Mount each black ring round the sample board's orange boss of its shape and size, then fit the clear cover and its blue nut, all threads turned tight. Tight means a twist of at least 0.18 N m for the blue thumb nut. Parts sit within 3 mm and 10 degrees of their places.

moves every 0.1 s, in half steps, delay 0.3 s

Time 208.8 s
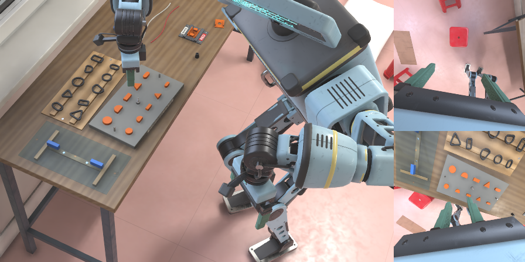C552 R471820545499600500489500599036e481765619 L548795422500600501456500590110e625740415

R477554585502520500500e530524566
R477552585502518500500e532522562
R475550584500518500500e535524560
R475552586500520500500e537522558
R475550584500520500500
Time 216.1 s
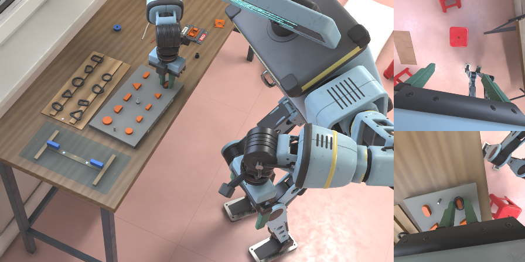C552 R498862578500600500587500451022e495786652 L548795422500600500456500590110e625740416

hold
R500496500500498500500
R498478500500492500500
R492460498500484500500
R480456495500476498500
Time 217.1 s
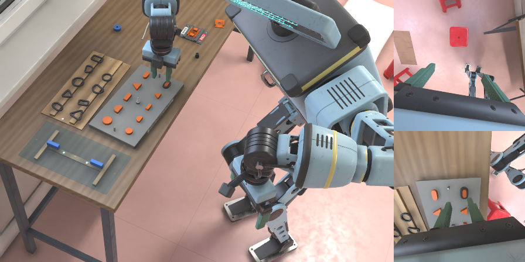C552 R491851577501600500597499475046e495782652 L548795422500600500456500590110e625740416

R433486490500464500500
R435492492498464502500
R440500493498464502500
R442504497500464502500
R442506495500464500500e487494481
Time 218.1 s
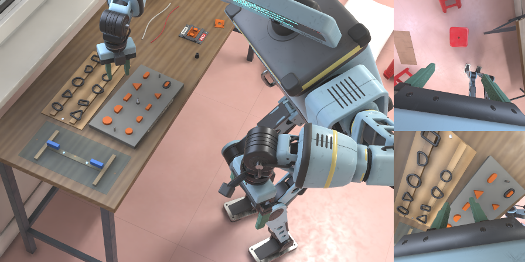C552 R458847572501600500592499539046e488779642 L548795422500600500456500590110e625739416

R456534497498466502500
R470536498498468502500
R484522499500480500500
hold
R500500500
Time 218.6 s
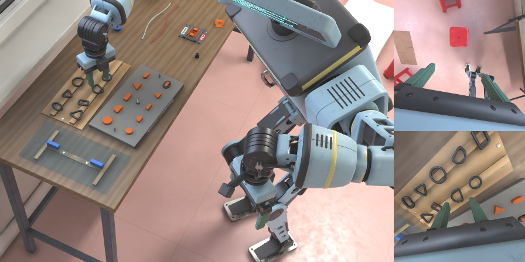C552 R443855571500600500573500569046e483783633 L548795422500600500456500590110e625740415

hold
R500502500
R502516500500500502500
R502528498
R502530500e500506498
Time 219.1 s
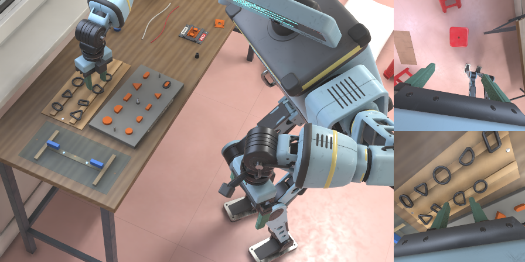C552 R442856571500600500571499571046e483783633 L548795422500600500456500590110e625740415

R502526500498500500500e498504496
R500514500
R500504500
hold
R500500500500500500480
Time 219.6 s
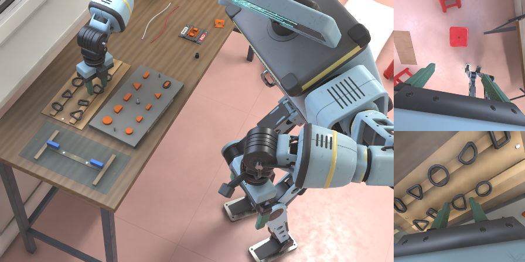C552 R442863570500600500571500571046e483785632 L548795422500600501456500590110e625740415

hold
hold
hold
hold
R500500500500500500493
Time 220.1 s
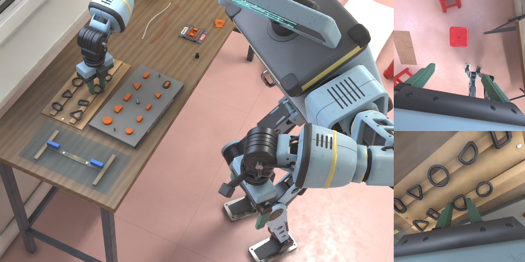C552 R442863570500600500571501571032e483785632 L548795422500600500456500590110e625740416

R500500500500500500504
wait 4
R502484498500508500500
R502470498500518500500
R504468494502528500500
R509472489502532500500
R515472481500534500500
R519474479500536500500
R521474475500536500500
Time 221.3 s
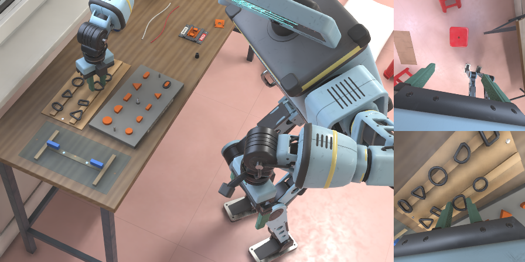C552 R443857569500600500581500559032e483783632 L548795422500600500456500590110e625740416

R522474471500534500500
R524478471500534500500
R524484473500536498500
R523490475500534498500e495490486
R523498475500534500500e493490480
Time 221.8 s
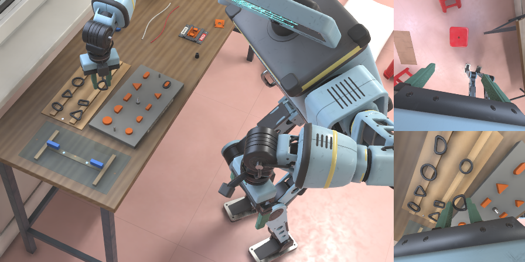C552 R449850563499600500596501529032e482780630 L548795422500600500456500590110e625740416

R522506473500536500500
R523512475500536500500
R521514475500534500500
R523518475500534500500
R519520479500534500500
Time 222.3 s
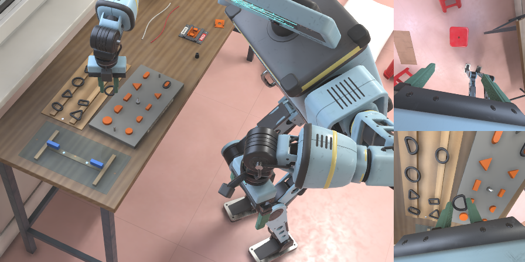C552 R455849556500600500600500499032e481779627 L548795422500600501456500590110e625740416

R513520485500536500500
R508522492500536500500
R506522494500532500500
R502512496500520500500
hold
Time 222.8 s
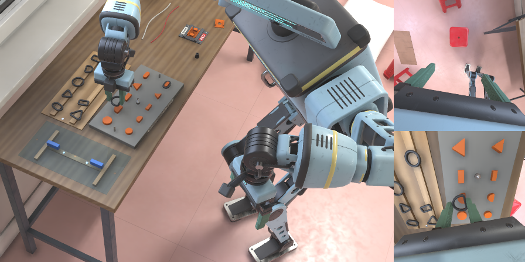C552 R460854550500600500593500463032e479782622 L548795422500600500456500590110e625740416

R500500500
hold
R500502502
R500514502
R502524502
R502526500
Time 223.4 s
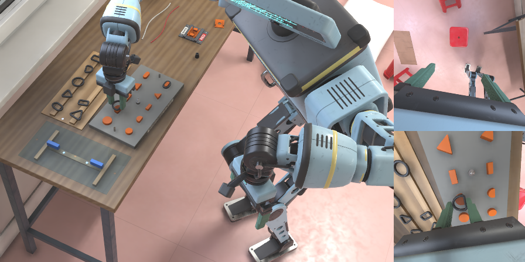C552 R460857550500600500588500452032e479783622 L548795422500600500456500590110e625740416

R500520500
R500512502
hold
hold
R500504502502502500510
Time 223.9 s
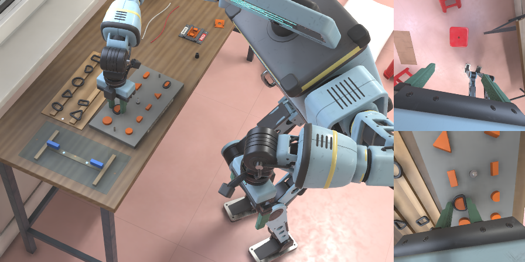C552 R460862550500600500588500452032e479785621 L548795422500600500456500590110e625740416

R500504502502502500507e500494498
R500500500500500500500
hold
R498484498500496500500
R490456497500492500500
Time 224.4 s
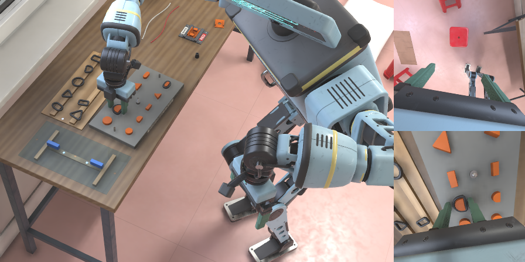C552 R460862550500600501587500451039e479784621 L548795422500600500456500590110e625740416

R472440494498486500513
R443444489498480500500
R423460486500476500500
R411476483502474500500
R409498483502474500500
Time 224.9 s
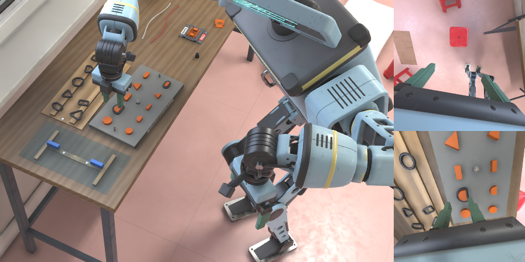C552 R456853549500600500591500459039e479781621 L548795422500600500456500590110e625740415

R411516483500474500500e492512438
R425532486500476500500
R452542493500480502500
R476536495500486502500
R490518499
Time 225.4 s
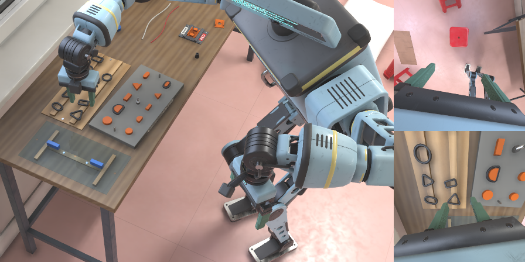C552 R431852544501600501599499484052e476783604 L548795422500600500456500590110e625740416

hold
hold
R504516498498500500500
R506530496
R504534498
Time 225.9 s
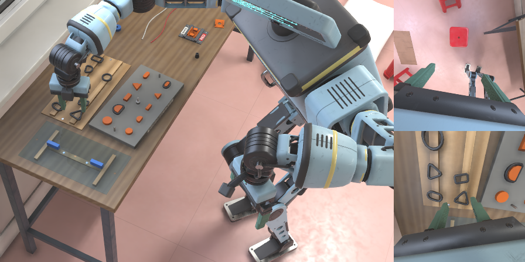C552 R427856543500600501600500490052e476786600 L548795422500600500456500590110e625740416

R500524498500500502500
R500514500
hold
hold
R500500500500500500480
